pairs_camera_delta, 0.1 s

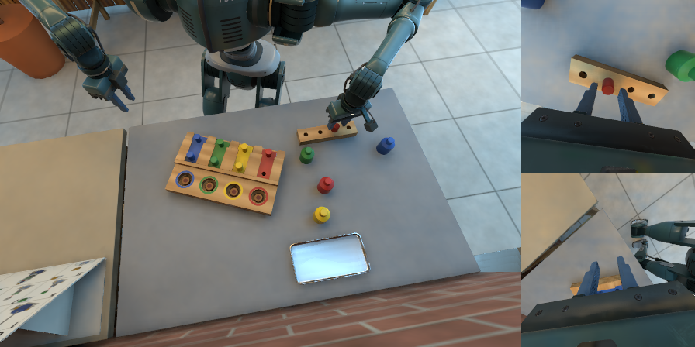R -394 -211 704, 3 38 92, 25 -90 37, 32. L 252 -163 785, -2 27 96, -96 26 -9, 38. Base. Camera 728, -3 -39 -92

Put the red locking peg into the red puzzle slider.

R: position x=+0 y=+0 z=+0 | L: position x=+0 y=+4 z=+10 grip=-25 | base forward=+0 left=+0 turn_left=+0.0
